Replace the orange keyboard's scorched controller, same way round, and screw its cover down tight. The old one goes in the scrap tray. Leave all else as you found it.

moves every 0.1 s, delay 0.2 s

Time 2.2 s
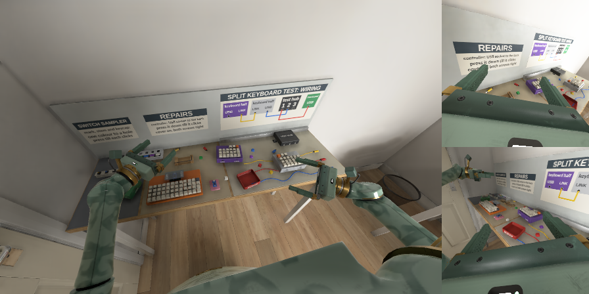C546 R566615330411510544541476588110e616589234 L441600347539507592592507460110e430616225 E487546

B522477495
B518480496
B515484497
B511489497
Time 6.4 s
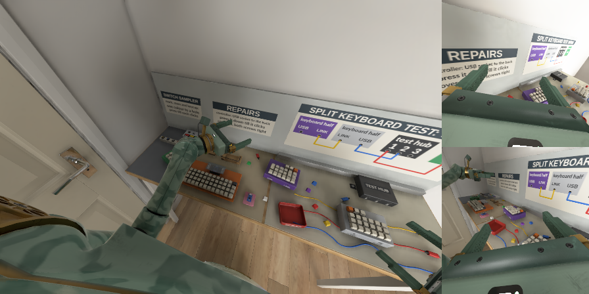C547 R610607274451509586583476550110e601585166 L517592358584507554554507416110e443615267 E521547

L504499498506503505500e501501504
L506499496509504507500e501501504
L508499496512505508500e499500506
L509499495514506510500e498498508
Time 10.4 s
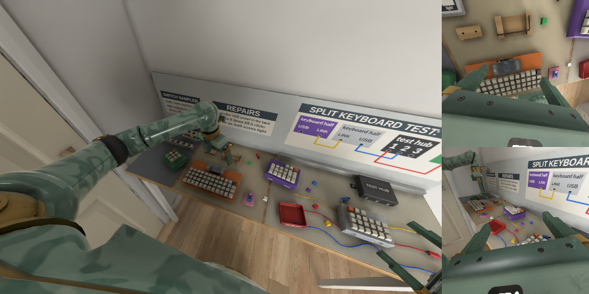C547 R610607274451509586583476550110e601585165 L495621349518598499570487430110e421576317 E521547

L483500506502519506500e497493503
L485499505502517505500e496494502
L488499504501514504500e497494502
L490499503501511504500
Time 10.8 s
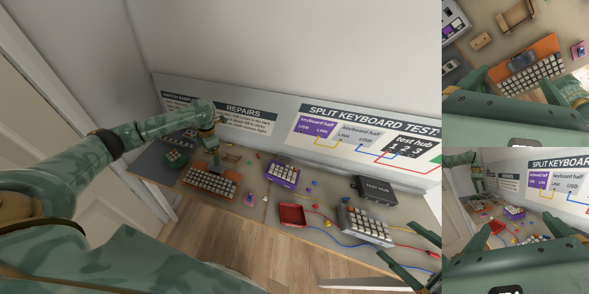C547 R610607274451509586583476550110e601585165 L487621352507600499542496410110e420572318 E521547

L492499502501509503500
L495499502500506502500
L497499501500503501500
hold
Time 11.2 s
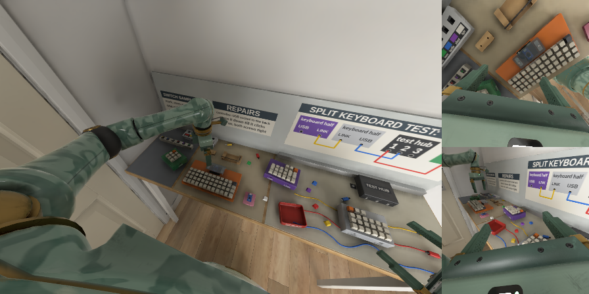C547 R610607274451509586583476550110e601585165 L482621354501600500524500403110e418570319 E521547

hold
hold
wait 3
L502506498500501500460
L503515497500503500460
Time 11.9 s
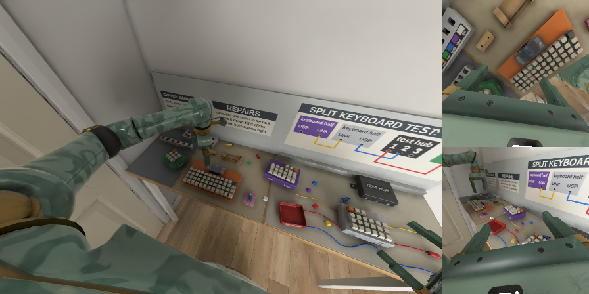C547 R610607274451509586583476550110e601585165 L481621354500600500522500402110e418570319 E521547

L505523495500505500460
L506527494501505500460
L505522495501504500460
L503515497500503500476
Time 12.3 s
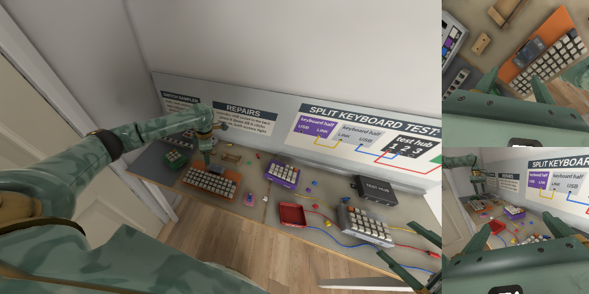C547 R610607274451509586583476550110e601585165 L483629353500600500517500401052e420575317 E521547

L502508498
L501503499
hold
hold
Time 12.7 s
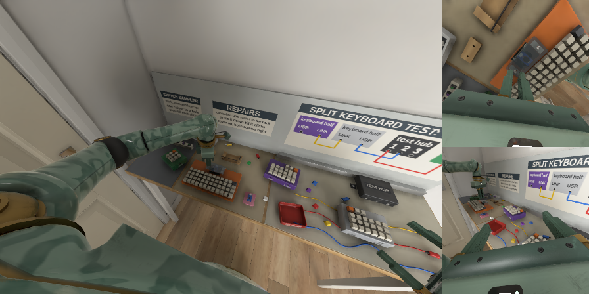C547 R610607274451509586583476550110e601585165 L484634352500600500513501401013e422577316 E521547

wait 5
L500502500
L499504500
L499506500
L500508500
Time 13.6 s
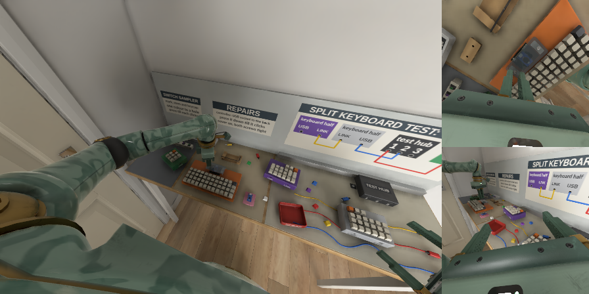C547 R610607274451509586583476550110e601585165 L484635352500600501513501401013e422578316 E521547

L500506500
L500503500
L500502500
hold
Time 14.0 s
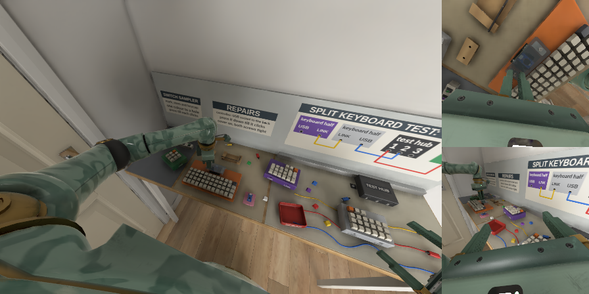C547 R610607274451509586583476550110e601585165 L484638352500600501513501401013e422579315 E521547

hold
L499499500
hold
hold
hold
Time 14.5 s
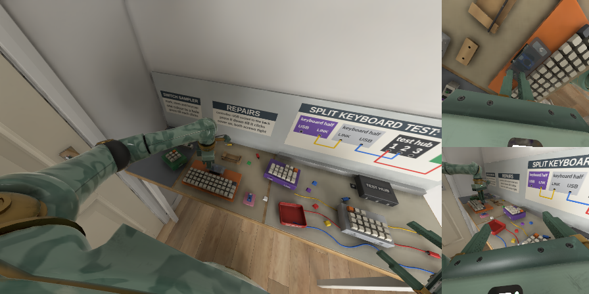C547 R610607274451509586583476550110e601585165 L484639352500600501513501401013e422579315 E521547

hold
L500500500500478500487
L500500500501455500500
L500499500501447500500
L500499500500446499500
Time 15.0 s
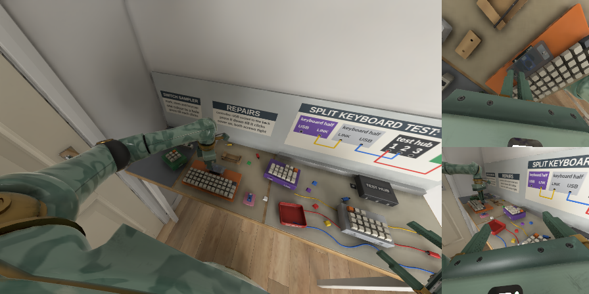C547 R610607274451509586583476550110e601585165 L484639352500600501545501411006e422579315 E521547

L500499500500446499500
L500499500501446500500
L500499500501446500500
L500500500500447500500
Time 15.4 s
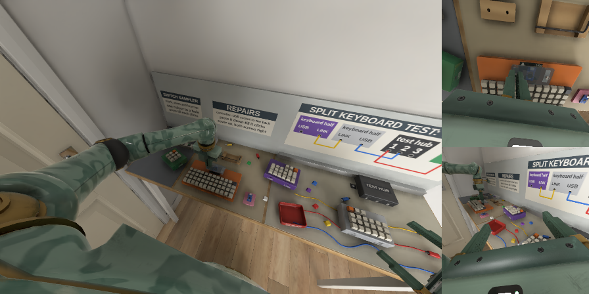C547 R610607274451509586583476550110e601585165 L484639352500600501593500463005e422578315 E521547

L500500500500447500500
L500500500500447500500
L500500500500446500500
L500500500500446500500
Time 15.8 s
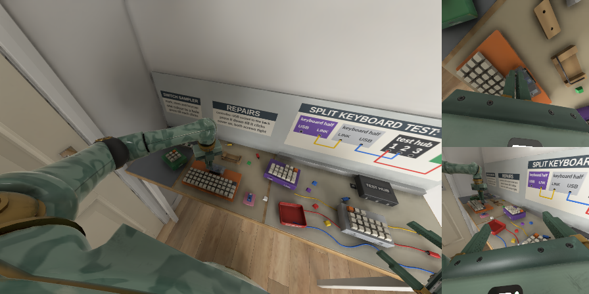C547 R610607274451509586583476550110e601585165 L484639352500600501590500543005e422578316 E521547

L500500500500446500500
L500500500501447500500
L500500500501447500500
L499500500500446500500
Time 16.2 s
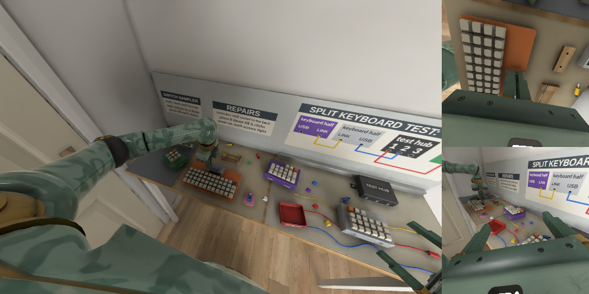C547 R610607274451509586583476550110e601585165 L484639352499600501529499596005e422577316 E521547

L499500500500446500500
L500500500500447500500
L500500500501447500500
L500500500501446500500
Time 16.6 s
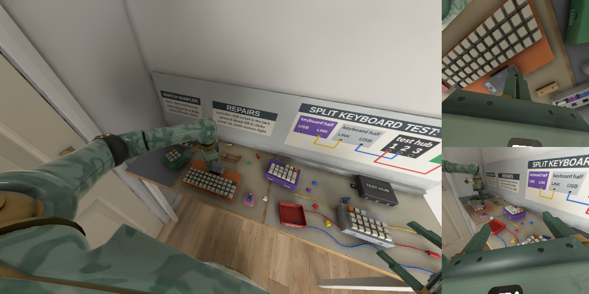C547 R610607274451509586583476550110e601585165 L484638352499600501450499587005e422576317 E521547

L500500500500446499500e499502499
L500500500500447499500
L500500500501447500500
L500500500501446500500
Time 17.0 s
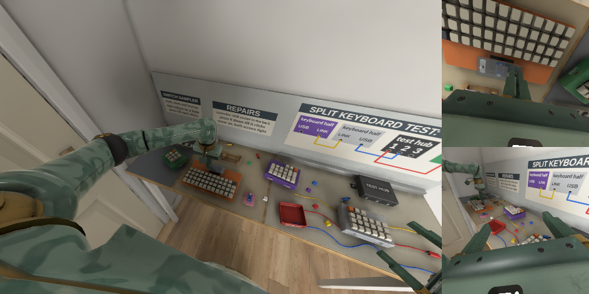C547 R610607274451509586583476550110e601585165 L484638352499600500401499512005e421575317 E521547

L500500500500446499500
L500500500500446499500
L500500500501447500500
L500500500501450500500
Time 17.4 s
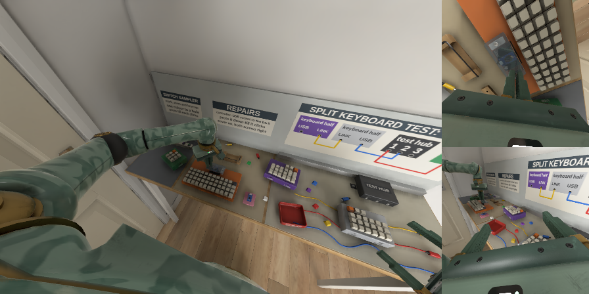C547 R610607274451509586583476550110e601585165 L484638352500600500424500435005e421574318 E521547

L500500500500469500500
L500500500500490500500
hold
hold
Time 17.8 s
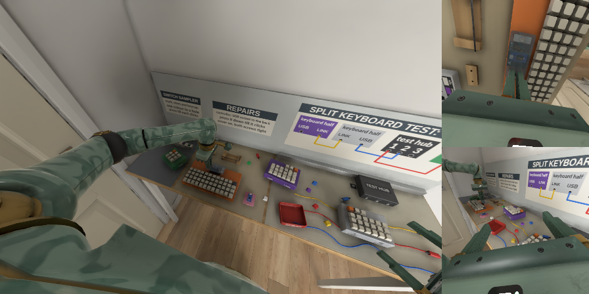C547 R610607274451509586583476550110e601585165 L484638352499600501462500407005e421574318 E521547

L500500500500523500510
L500500500500546500508
L500500500500554500500
L500500500500554500500
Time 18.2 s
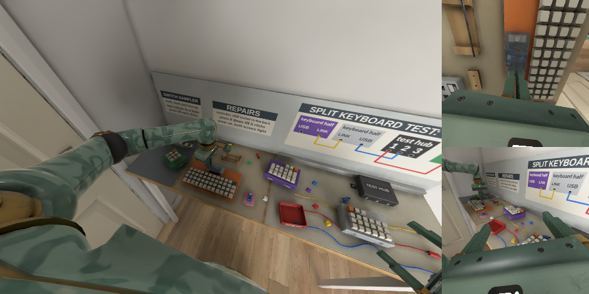C547 R610607274451509586583476550110e601585165 L484638352500600501441500419015e421574318 E521547

L500500499500554500500
L499500499499555500500
L499499500499555500500
L500499500500554500500
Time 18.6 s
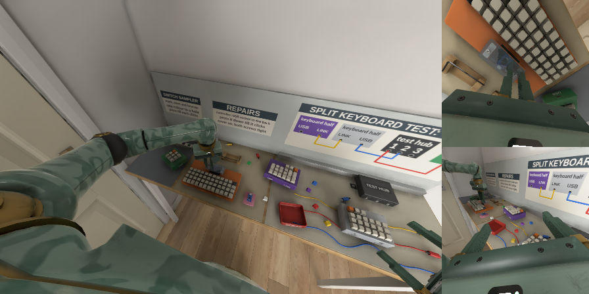C547 R610607274451509586583476550110e601585165 L484638352500600501400500500013e421575317 E521547

L500500500500554501500
L500500500500554501500
L500499500500554500500
L500499500500555500500
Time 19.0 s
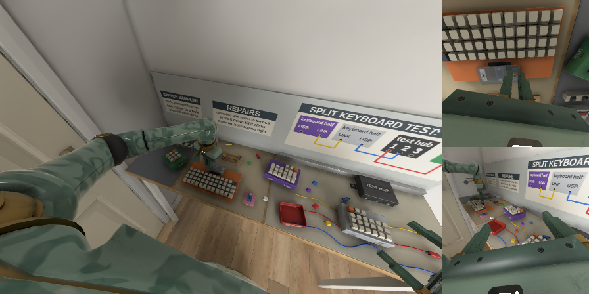C547 R610607274451509586583476550110e601585165 L484638352499600501433499574013e422575317 E521547

L500500500500555500500
L500500500500554500500
L500500500500554500500
L500500499500554500500
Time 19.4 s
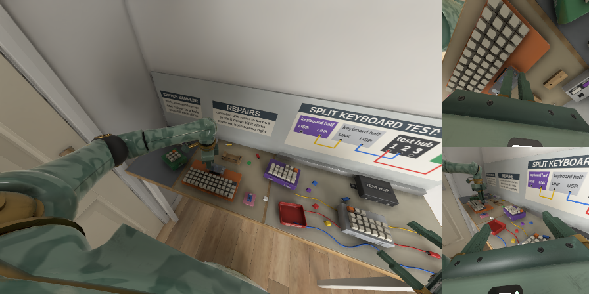C547 R610607273451509586583476550110e601585165 L484638352500600501500499600013e421576317 E521547

L500500499500554500500e501505497
L499500500500554501500
L500500500500555501500
L500499500500555500500
